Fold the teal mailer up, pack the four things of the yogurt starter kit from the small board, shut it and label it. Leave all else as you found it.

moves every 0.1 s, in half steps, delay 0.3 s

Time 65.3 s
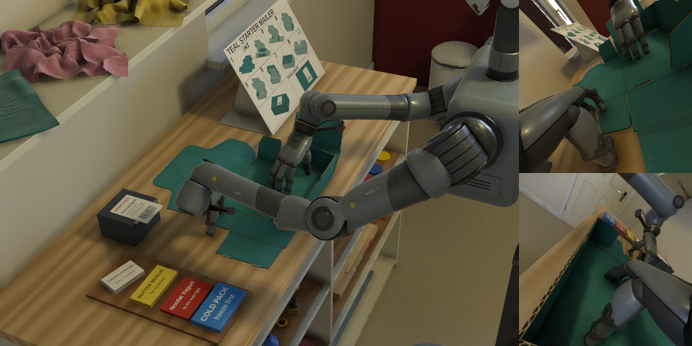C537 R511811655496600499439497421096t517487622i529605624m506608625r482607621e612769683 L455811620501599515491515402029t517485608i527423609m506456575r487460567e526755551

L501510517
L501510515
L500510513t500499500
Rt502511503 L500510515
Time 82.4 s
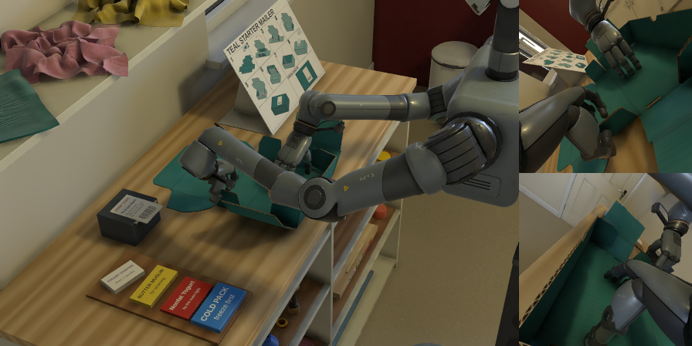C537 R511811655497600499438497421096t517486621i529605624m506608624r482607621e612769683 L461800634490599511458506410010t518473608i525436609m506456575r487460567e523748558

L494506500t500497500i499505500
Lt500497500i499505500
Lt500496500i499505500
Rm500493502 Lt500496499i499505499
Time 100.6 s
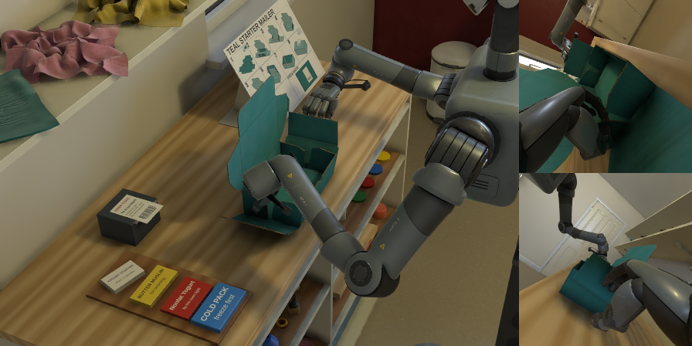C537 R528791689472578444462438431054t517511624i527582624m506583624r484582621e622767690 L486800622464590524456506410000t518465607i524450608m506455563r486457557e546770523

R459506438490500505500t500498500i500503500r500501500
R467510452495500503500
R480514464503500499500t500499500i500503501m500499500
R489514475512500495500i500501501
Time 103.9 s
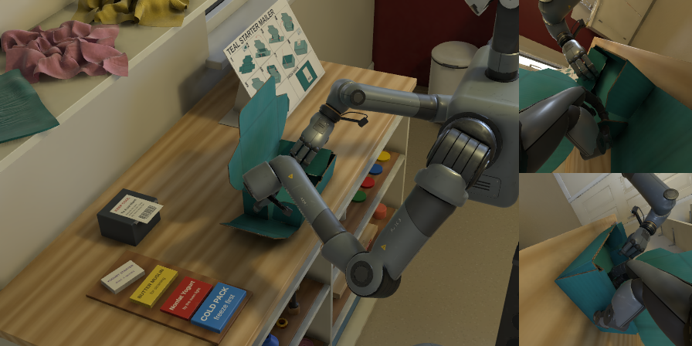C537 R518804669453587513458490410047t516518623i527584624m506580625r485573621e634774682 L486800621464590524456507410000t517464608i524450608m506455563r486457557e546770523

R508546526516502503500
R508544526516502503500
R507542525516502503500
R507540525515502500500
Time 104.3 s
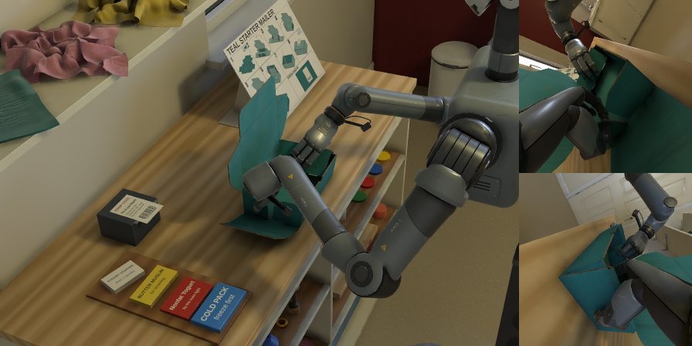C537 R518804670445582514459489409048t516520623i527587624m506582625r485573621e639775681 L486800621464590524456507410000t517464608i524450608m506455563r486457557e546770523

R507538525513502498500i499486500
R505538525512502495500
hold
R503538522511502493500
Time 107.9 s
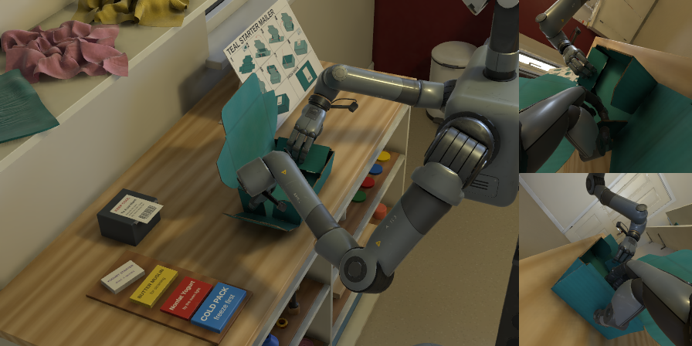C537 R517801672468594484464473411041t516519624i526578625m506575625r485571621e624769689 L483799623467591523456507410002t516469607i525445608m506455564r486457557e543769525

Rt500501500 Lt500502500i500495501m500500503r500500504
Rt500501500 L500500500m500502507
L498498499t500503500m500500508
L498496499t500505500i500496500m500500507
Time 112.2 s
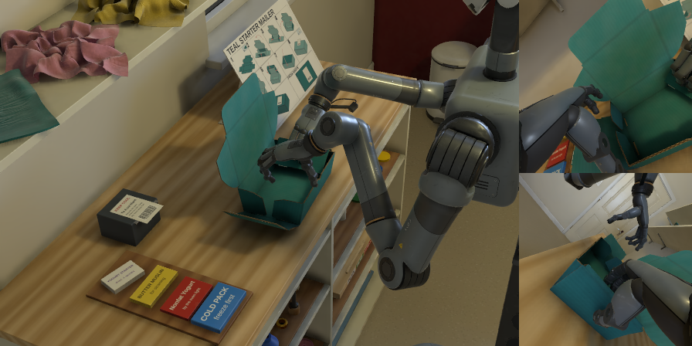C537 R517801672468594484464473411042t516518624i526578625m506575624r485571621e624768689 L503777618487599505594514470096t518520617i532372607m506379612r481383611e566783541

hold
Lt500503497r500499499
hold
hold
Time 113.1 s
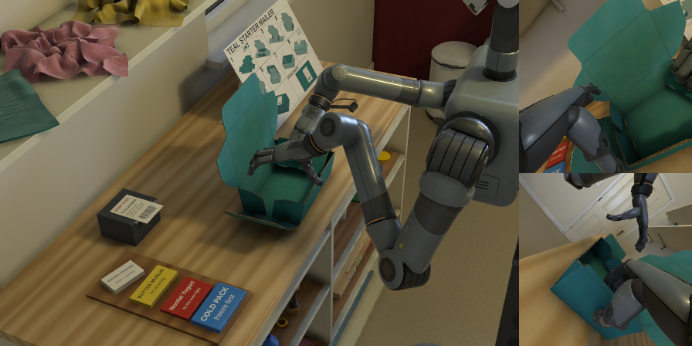C537 R517801672468594484464473411042t516518624i526578625m506575624r485571621e624768689 L503781619487599505594514470096t517536607i532372608m506370609r480371606e568784539

L502514501t500498501i500503501m500503502r500504503
Li500505503m500503502
Lt500500501i500501501m500501501
Lt500499501i500499499
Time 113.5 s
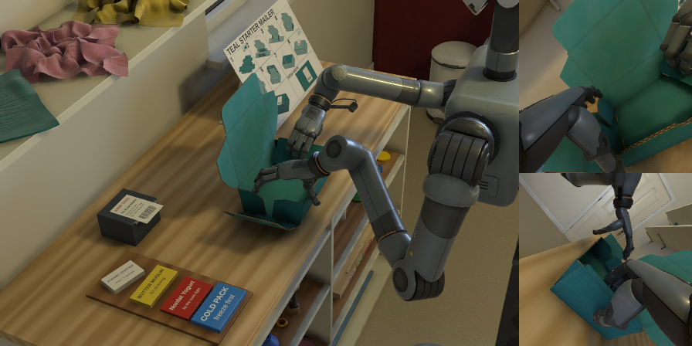C537 R517801672468594484464473411042t516518624i526578625m506575624r485571621e624768689 L503793619478597507593523471096t517530613i531378613m506377614r480378612e573784533

Lt500497501i500501500m500502501
L499500502t500499500i500502502m500502502r500501501
L489502507499500497500t500499500i500500501m500501500
L480506510497500495500t500495503i500503502m500503502
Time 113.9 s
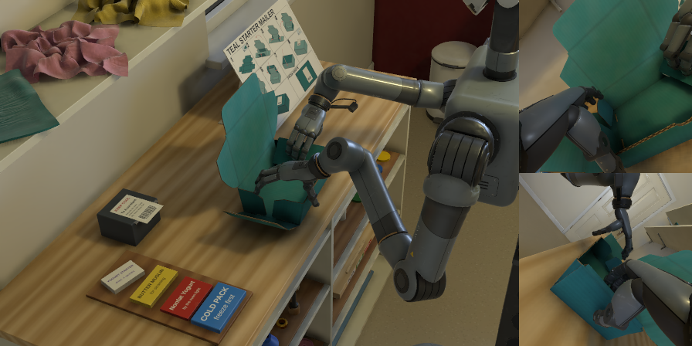C537 R517801672468594484464473411042t516518624i526578625m506575624r485571621e624768689 L503793620478597507593523471096t517528615i531380614m506378615r481380613e573784533

L479508508498500493500t500501500i500501501m500501501
L486508504496500492500t500499500i500503502m500501502r500503502
L493504502498500493500t500501500i500500499m500499500r501505503
Lt500496502i500502501m500501500
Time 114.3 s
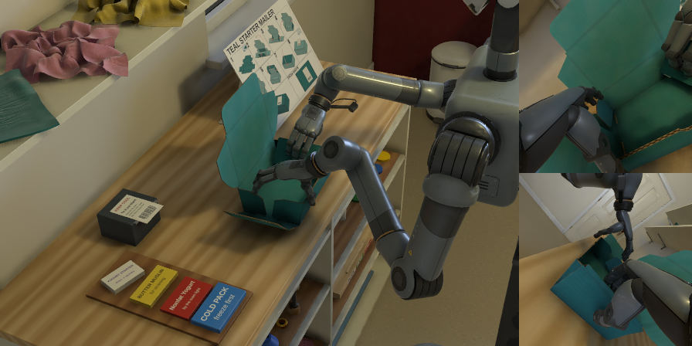C537 R517801672468594484464473411042t516518624i526578625m506575624r485571621e624768689 L500794621481598506593520470096t517524617i530382616m506381617r481381614e570784536

L501500498499500497500
Lt500490503i499507505m500507504r500503502
L503500499499500497500r501506504
L503500497
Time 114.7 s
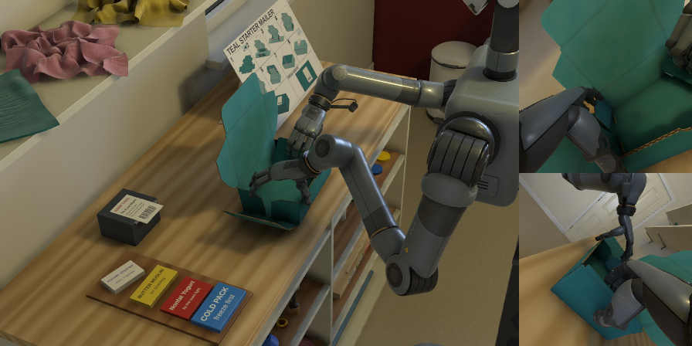C537 R517801672468594484464473411042t516518624i526578625m506575624r485571621e624768689 L499794621485599505594516470096t517523617i530384617m506381617r481386617e569784537

L503502497499500496500t500495501i500503501m500507502
Lt500495502i500503501m500506502
Lt500495502r500501500
Lt499494502i500502501m500505502
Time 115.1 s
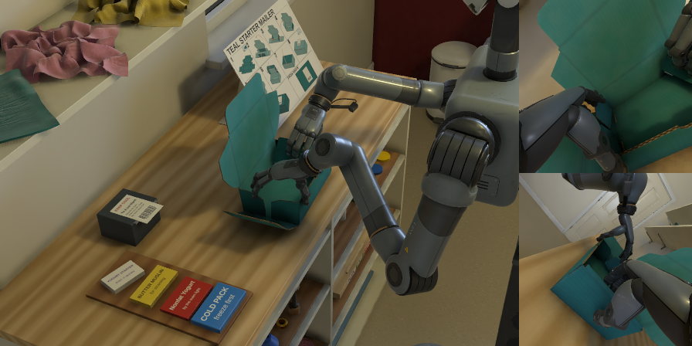C537 R517801672468594484464473411042t516518624i526578625m506575624r485571621e624768689 L500794621485599504594515470096t517515620i529390621m506383620r482391620e569784537

L500502500t500493502i500503501m500506502r500501500
Lt500492502i500504501m500507502r500502500
Lt500493501m500507502
Lt500493502i500503502m500509504r500502500
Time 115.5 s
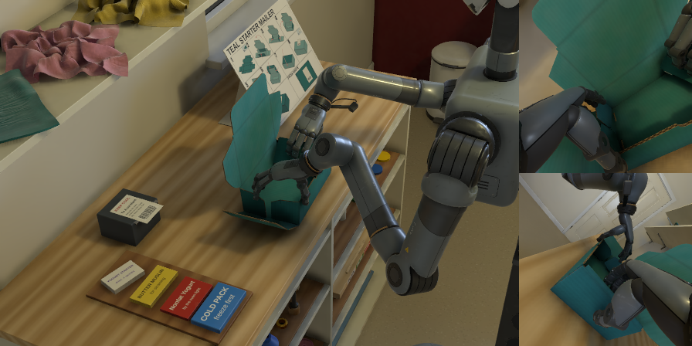C537 R517801672468594484464473411042t516518624i526577625m506575624r485571621e624768689 L500793621486599504594514470096t517510622i529394623m506386621r482393621e570784537

L501506498t500494503i500503502r500504500
L503508497t500491503i499508502m500514503r501508500
L503510497t500493502i500505501r501509500
L503512499t500495501m500512502
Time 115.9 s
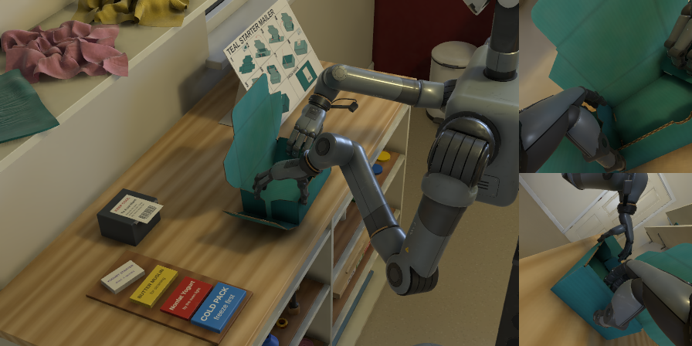C537 R517801672468594484464473411042t516518624i526577625m506575624r485571621e624768689 L500793621486599505594515470096t517509622i529397624m506387622r482395621e570784537

L500506500t500506498i501494499m500499500r500495500
Lt500513496i501490497m500492499r499490500
hold
L500498500t500506498r499494499
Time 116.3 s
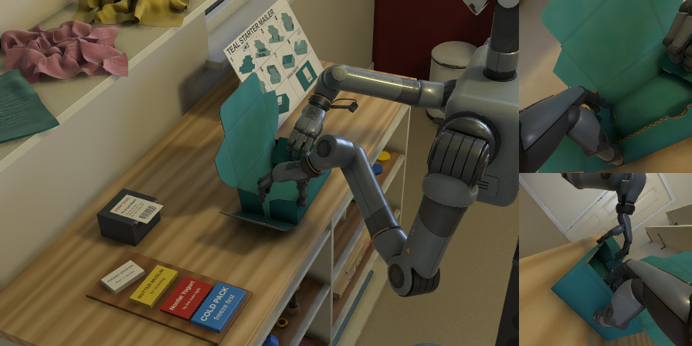C537 R517801672468594484464473411042t516518624i526578625m506575624r485571621e624768689 L501795620487599504594514470086t517503624i528402625m506400625r483404621e571784537

Lt500501500
R500500500 L500500500
Lr500499500
hold
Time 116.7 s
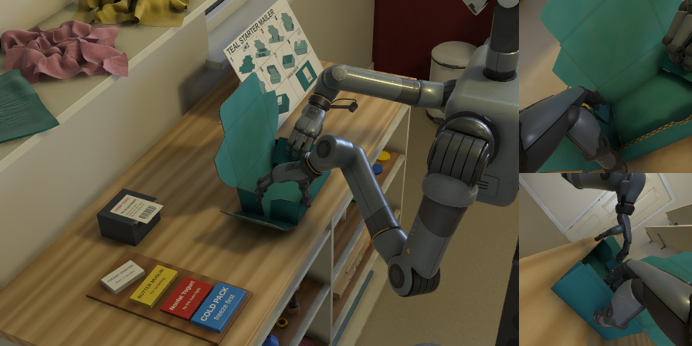C537 R517801672468594484464473411042t516518624i526578625m506575624r485571621e624768689 L501795620487599504594514470096t517515621i529393623m506392624r482393620e571784537

Lt500498500
hold
Lt500499500
hold
Lt500501500
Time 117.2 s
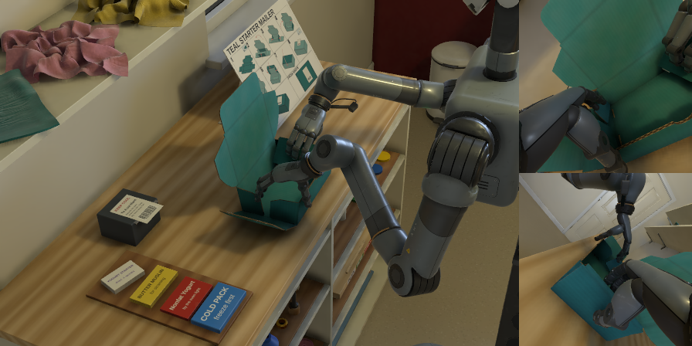C537 R517801672468594484464473411042t516518624i526578625m506575624r485571621e624768689 L501795620487599504594514470096t517514621i529393623m506392624r482392620e571784537

L501496498
L503484499
L503468497t500497501i500502501m500503501r500504501
L503454499500504500500t500491502i499507502m500508501r501509501
L497452501497512501500t500489502i499510502m500510501r501511501
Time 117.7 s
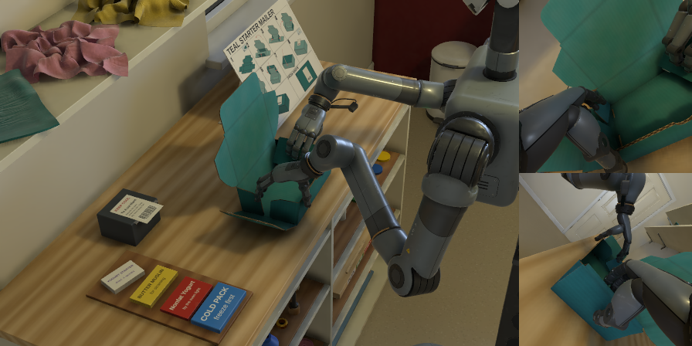C537 R517801672468594484464473411042t516518624i526578625m506575624r485571621e624768689 L501794620487599504594514470096t517515621i529393623m506392624r482392620e570784537

L489464501496530505500t500491501m500512500r501512500
L483478501494546504500t500489501i499509500m500512500r501511500
L481486500494554504500t500487500i499512500m500512500r501511500
L481490500494556506500t500487500i499512500m500512500r501512500
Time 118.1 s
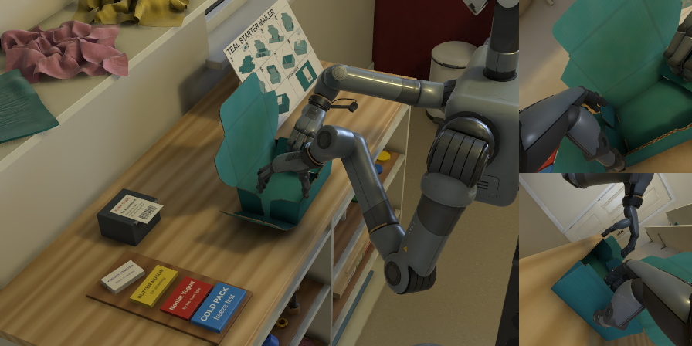C537 R517801672468594484464473411042t516518624i526578625m506575624r485571621e624768689 L501784620486599504590515459085t517504623i528402625m506403625r483404621e566783537

L480496502493558508500t500488500i499512500m500512500r501511500
L480498502494560506500t500488500i499512500m500512500r501512500
L479498501494562506500t500490500i499512500m500512500r501512500
L477500499494562506500t500491500i499512500m500507500r501507500
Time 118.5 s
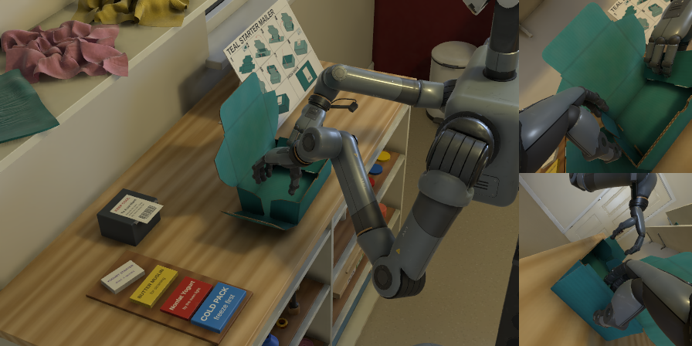C537 R517801672468594484464473411042t516518624i526578625m506575624r485571621e624768689 L497782620483598505568516429058t517490623i527415625m506417625r484417621e558779529

L477500499494562506500t500492500i500505500m500505500r501506500
L477500501494562506500t500498500i500504500m500504500
L477502501494562506500t500497500i500502500m500503500
L475504500494562506500t500497499i500504499
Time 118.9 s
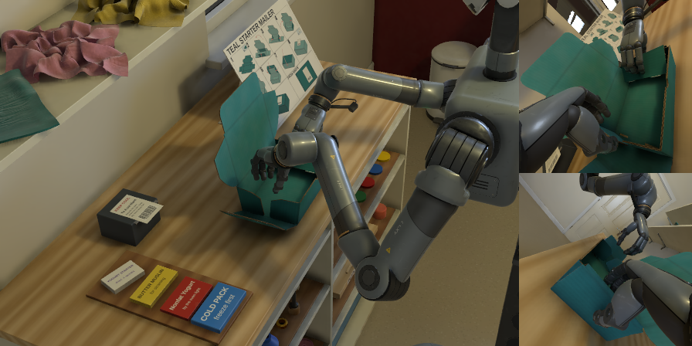C537 R517801672468594484464473411042t516518624i526578625m506575624r485571621e624768689 L492781621480598509521514403030t517477624i526431625m506430625r485430621e547771522

L474508502494560506500t499500500i500501500
L473518504494550504500t500497500i500502500m500501500
L477538505495532503500t501491498i500505499m500503499
L484554505497516501500t500499500i500499500m500499500
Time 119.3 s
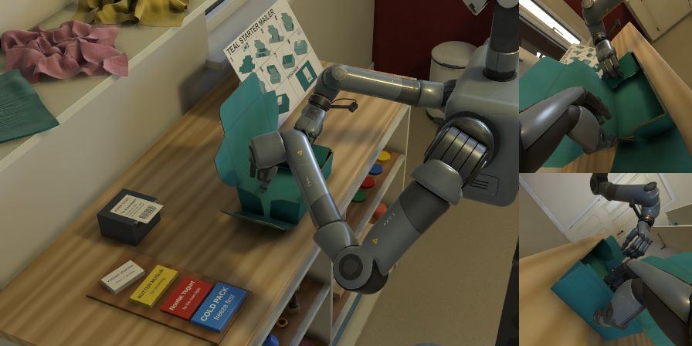C537 R517801672468594484464473411042t516518624i526578625m506575624r485571621e624768689 L487781621479597513480509402024t517474623i525434624m506433625r486433621e536761522

L492560504m500499500
L497552501t499501501i500502500m500503500r500505500
L500528500500500500500t500497500i500504500r501506500
Lt500496500m500505500r501506500
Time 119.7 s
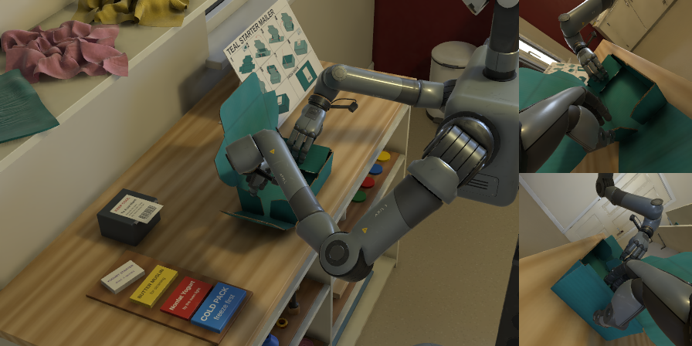C537 R517801672468594484464473411042t516518624i526578625m506575624r485571621e624768689 L483790623480597515459506409019t517470623i525435624m506434624r486433621e534761526

Lt500496500i500504500m500504500r501506500
Lt500497500i500504500m500504500r501506500
L500500500t500497500i500504500m500505500r501506499
Lt500499500i500504500m500505500r500501499
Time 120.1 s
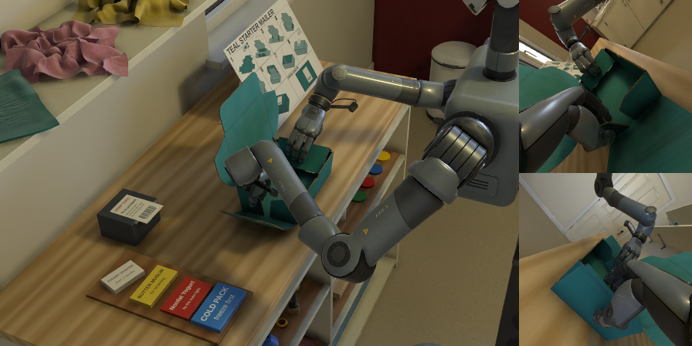C537 R517801672468594484464473411042t516518624i526578625m506575624r485571621e624768689 L483796623481597515459506409014t517469623i525438624m506438624r486439621e535762526

Lt500501500i500504500m500505500
Li500504500m500505500
Li500505500m500504500
Lt500497500i500501500m500500499
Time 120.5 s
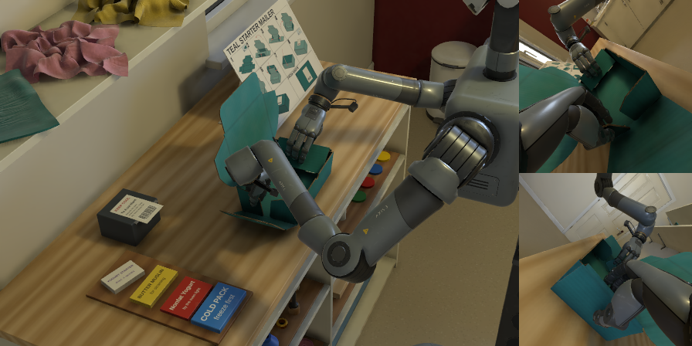C537 R517801672468594484464473411042t516518624i526578625m506575624r485571621e624768689 L483796623480597515459506409006t517467624i524444625m506445624r486442621e534762526

Lt501487497i500504498m500501499r500502499
Lt502479493i499508496m500504498
Lt503479491i499509495m500507496r500504499
L500500500t503482492m500509495r500504498
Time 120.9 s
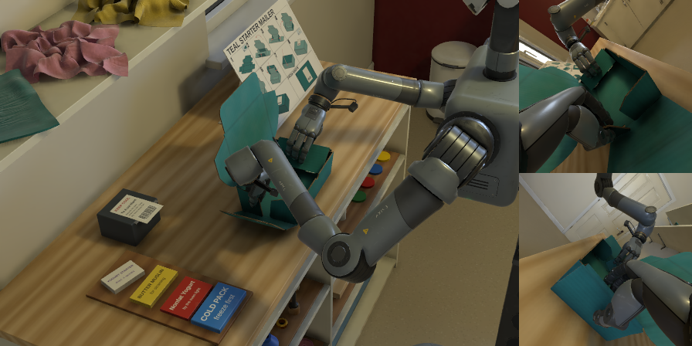C537 R517801672468594484464473411042t516518624i526578625m506575624r485571621e624768689 L483796623480597515459506409004t517467624i524447624m506446624r486442621e534762526

Rt501501500 L501500503501500503500t503482493i499510496m500510495r500504498
L505502504503500505500
L510504501505500510500m500509496
L513508498508500515500
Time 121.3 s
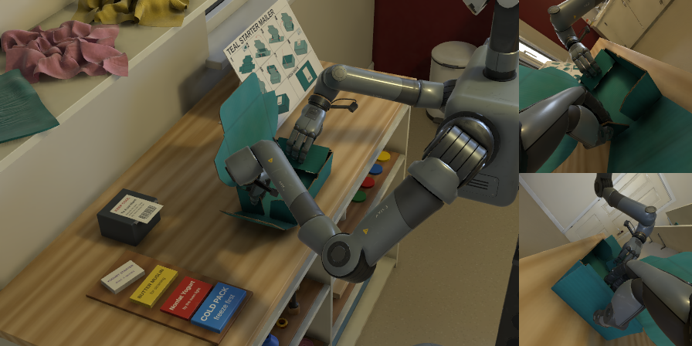C537 R517801672468594484464473411042t516519624i526578625m506575624r485571621e624768689 L483796623480597515459506409000t517462622i524449623m506446624r486443620e535762526

L514510496509500518500t503481493r500501500
L514510496507500517500
L512510495506500514500
L508508496507500511500
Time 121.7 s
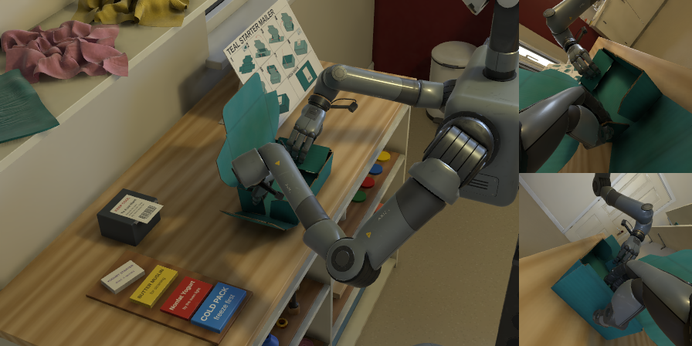C537 R517801672468594484464473411042t517519624i526578625m506575624r485571621e624768689 L485797624472594520458506409000t517463622i524449623m506447624r487444620e539764522

L505504497
hold
hold
R496504499512504502500
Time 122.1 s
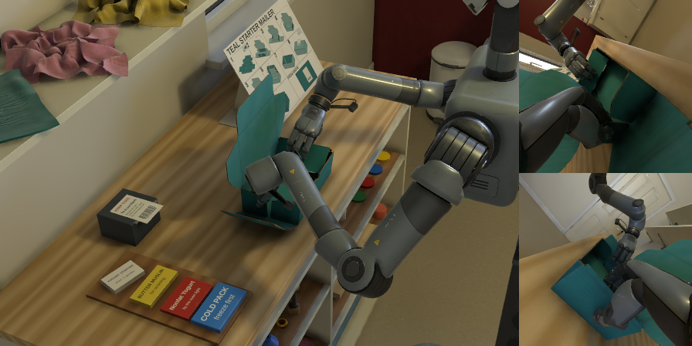C537 R517801672468594484464473411042t517519624i526578625m506575624r485571621e624768689 L487798623463590524458507409000t517462622i524449624m506447624r487444620e543766519

R495510496522508505500i500499500
R496514494525510508500t500499500i500501500
R498516493527508509500t499500500i500500501m500499500
R501518496525506508500t500501500i500499500
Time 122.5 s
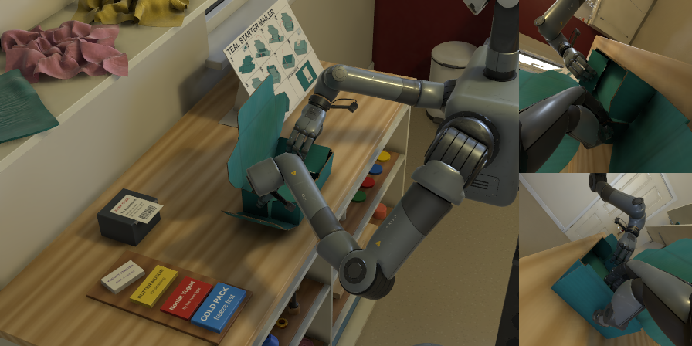C537 R516802672466594493462479410041t517519624i526577625m506575624r485571621e625769689 L487798623463590524458507409000t517462622i524449624m506447624r487444620e543766519

R503518499522506509500i500499500m500498501r500503500
R504516501517506507500t501508499i500495499m500499500r500501500
R503514503510504507500
R503514505503500509500t500507499i500495499m500499499r500497500
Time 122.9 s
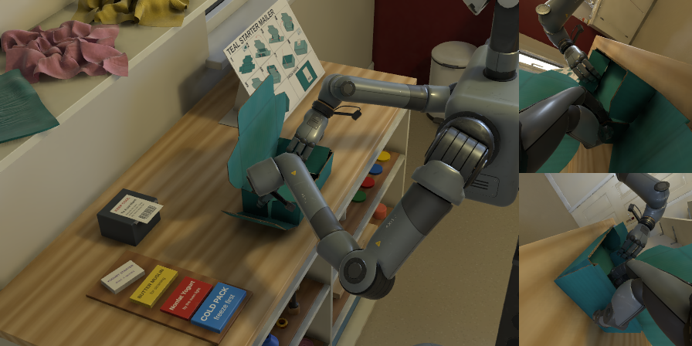C537 R516805672461591512458494410041t517519624i526578625m506574624r485571621e630770688 L487798623463590524458507410000t517462622i524449624m506447624r487444620e543766519

R502512507501496511500t500506499i500495499m500498500
R502508507503498511500t501506499i500495500m500498500
R502506507505500512500t501507499i500494500m500498500r500498500
R504504508505500512500t501507499i499493500m500497500
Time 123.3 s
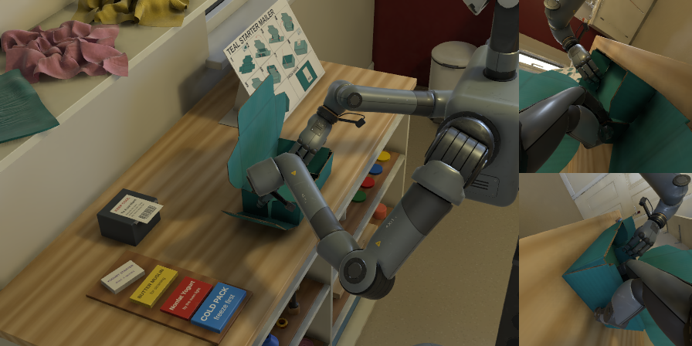C537 R517808673454588516458494409032t516525623i526575624m506573624r485570621e634772687 L487798623463590524458507410000t517462622i524449624m506447624r487444620e543766519

R503502509506500513500t501508499i499492499m500496500r500498500
R503500509506500513500t501508498i499490498m500495499r500498500
R504498508505500512500t502509498i499489498m500494499r500498500
R503494505505500510500t502510498i499488498r500498500 L498502499
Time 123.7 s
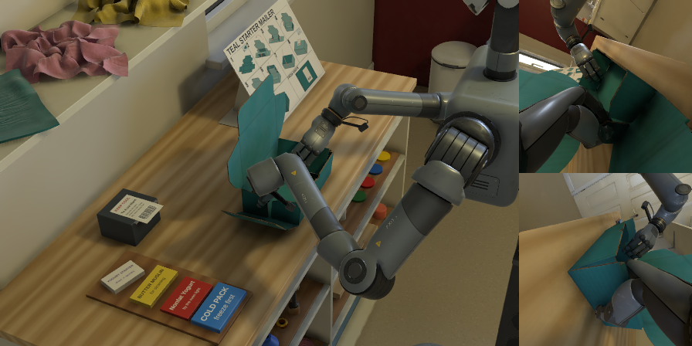C537 R517808674446582519459494409027t516529623i526574625m506571625r486568621e638772685 L487798623463590524458507410000t517462622i524449624m506447624r487444620e543766519

R503494505505500510500t502511497m500494498r500498500
Rt501512496i499488497m500494498r500498500 Lt502483493m500509495r500501500
Rt500514496i499487497m500494498r500498500
Rt500514496i499487497m500494498
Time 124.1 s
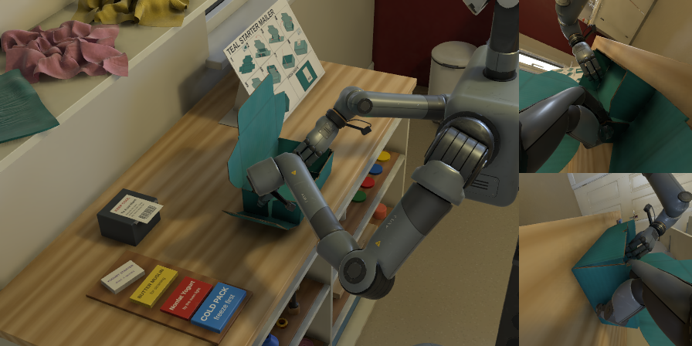C537 R518807675441578521459494409023t518531623i526571625m506569624r486566621e641773684 L487798623463590524458507410000t517462622i524449624m506447625r487444620e543766519

Rt500515495i499487497m500494498r500497499
Rt501517495i499487497m500493498r500497499
Rt501518494i499486496r500497499
hold
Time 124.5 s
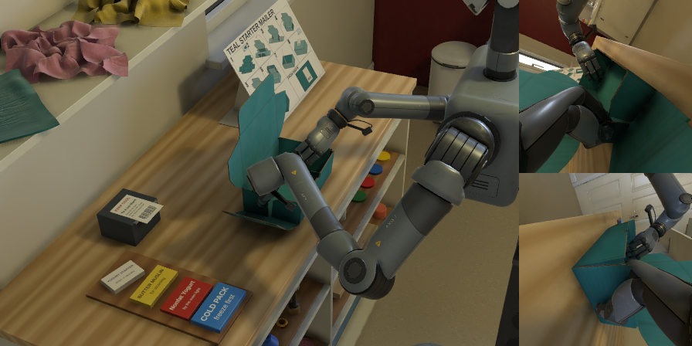C537 R518807675441577522459494409021t517531623i526570625m506567624r486565621e642773684 L487798623463590524458507410000t517462622i524449624m506447624r487444620e543766519

Rt501520493i499485496m500493497r500497499 Li499511495r500502499
hold
R499502502t502522492i499485496m500492497
R499508502
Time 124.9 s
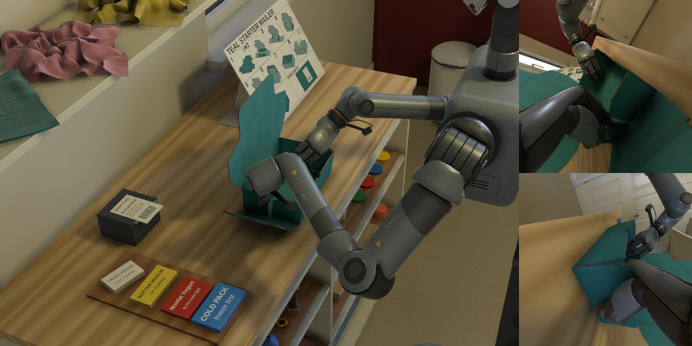C537 R518807675441577522459494409018t517532623i525568624m506566624r486564621e641773684 L487798623463590524458507410000t517462622i524449624m506447624r487444620e543766519

R499514502t502524491i499485495m500492497r500497499
R499520502
R499522502t503526490i499485495m500492498r500497499
R501524503r500497499
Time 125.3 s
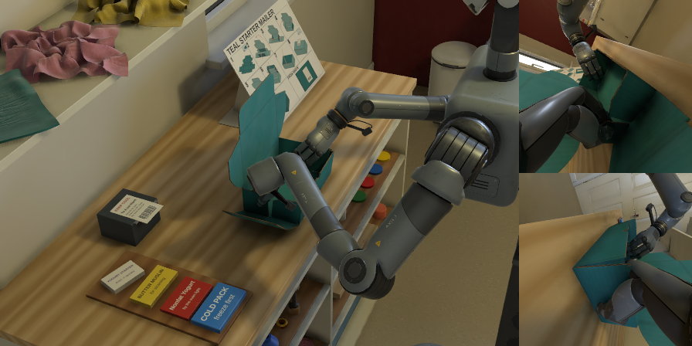C537 R518808675441577522458494409016t517533622i525566624m506565624r486563620e641773684 L487798623463590524458507410000t517462622i524449624m506447624r487445620e543766519

Rt505527488i499487495
R499524502t505528487i499487495m500494497
R499526502t505528487
Rt505528487
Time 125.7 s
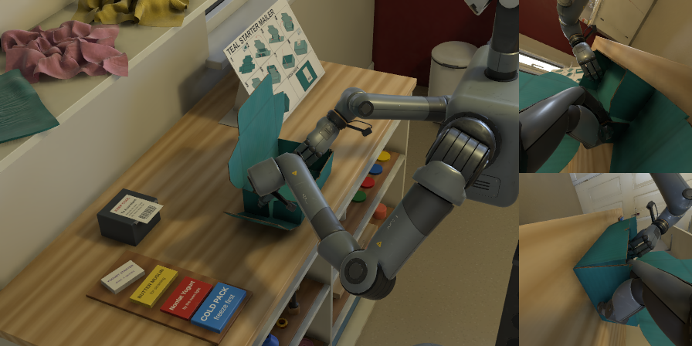C537 R518808675442578523457495410010t516535622i525561623m506561624r486561620e641773684 L487798623463590524458507410000t517462622i524449623m506447624r487445620e543766519

Rt505529486i499488495r500497500
Rt506529486m500495498
Rt506530485i499489495r500497499
Ri499489495m500495498r500496499
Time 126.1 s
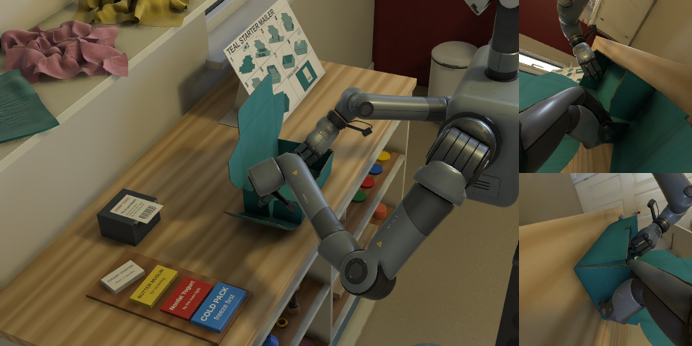C537 R518808676443579524456496410006t515536622i525558622m506560623r486561620e641773684 L487798623463590524458507410000t517462622i524449623m506447624r487445620e543766519

Rt506531484i499489495
Rt506532484i499488495
Rt507532483r500496499
R498526499t506528487i499492497m500497499r500497499
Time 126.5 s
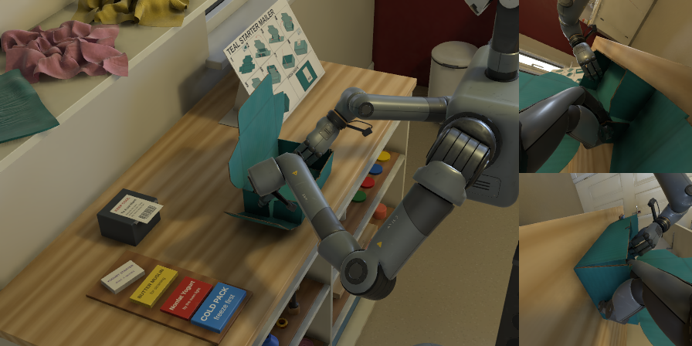C537 R518808676443579525456496410005t515537621i524557622m506559622r486559620e641773684 L487798622463590524458507410000t517462622i524449623m506447624r487445620e543766519

R498532499t505521491i500496498m500499499r500499500
R498536499t504517494i500498499m500501500
R500538500t503514495i500499500
Rt503512496i500501500m500501500r500500499
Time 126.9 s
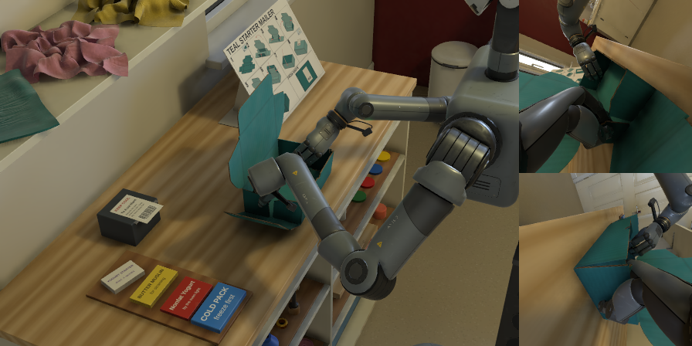C537 R518808676443578525456496410005t515536622i524557622m506559622r486559621e641773684 L488798622463590524458507410000t517462622i524449623m506447624r487445620e543766519

R499540502t503511496m500501500 Lt502483494
Rt503511497i500501500m500501501r500499500
Rt503510497m500501501r500500501
hold
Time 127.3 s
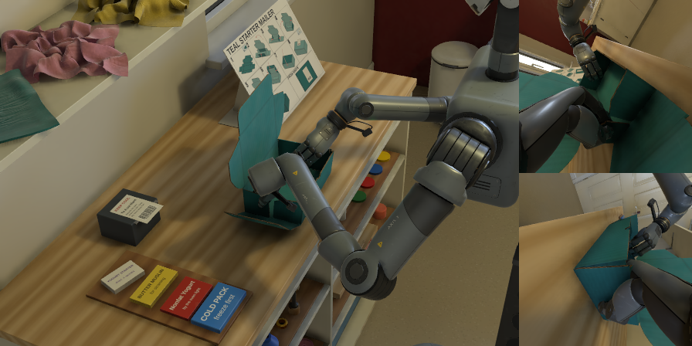C537 R518809675443579524456496410008t515535622i525559622m506560622r486560620e640773684 L488798622463590524458507410000t517462622i524449623m506447624r487445620e543766519

Rt503510497r500499500
Ri500501500m500501500
Rt503509498
hold
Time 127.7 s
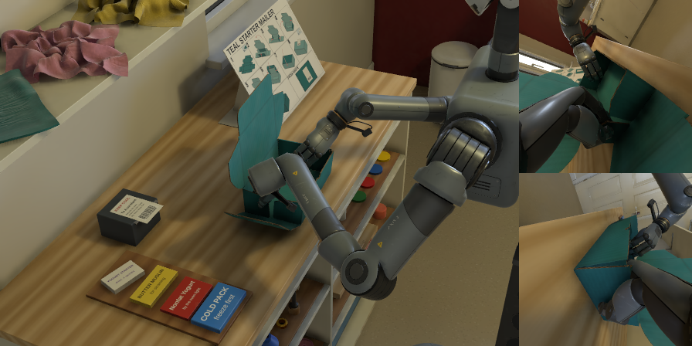C537 R518809675443579524457495410010t515534622i525559623m506561623r486560621e640773684 L488798622463590524458507410000t517462623i524449623m506447624r487445620e543766519

hold
hold
R499538504
Rt504518494i500495499m500497499
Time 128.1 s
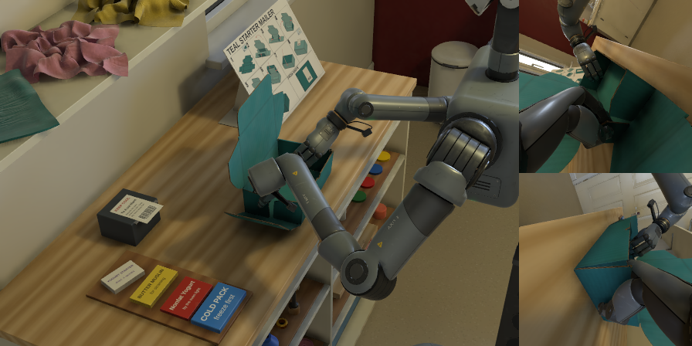C537 R518809675443579523457495410012t514533622i525561623m506562623r486560621e640773684 L487798622463590524458507410000t517463623i524449623m506447624r487445620e543766519

Rt506531486i499487495m500494497r500498499
R499540504t507536482i499485494m500492497
Rt508537482i499484494m500492497r500494498
Ri499485494
hold
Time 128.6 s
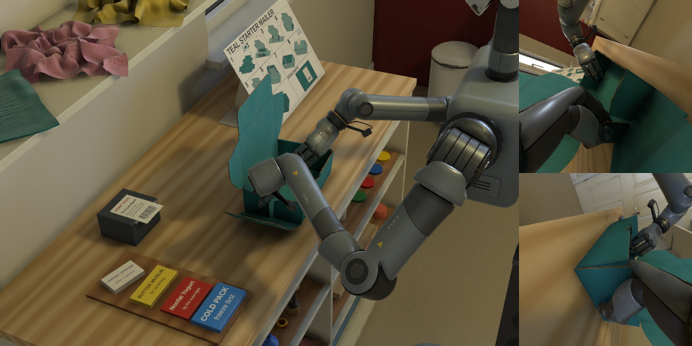C537 R518809675443579524456496410007t514535622i525558622m506559622r486560621e640773684 L488797622463590524458507410000t517463623i524449623m506447624r487445620e543766519

Rt508535481
hold
hold
hold
